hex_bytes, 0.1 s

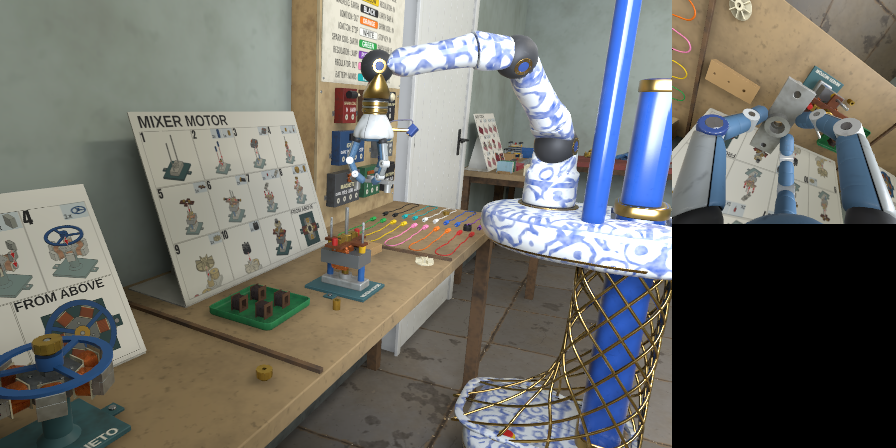R 88 173 1135, -1 100 0, -51 0 -86, 32, tips 0 -29 146, 16 14 144, -17 14 144. Base. Camera 412, 1 25 97, 100 -3 0

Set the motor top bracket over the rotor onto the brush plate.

800800800800800800E0B8008008008008008008008008007F98F1803
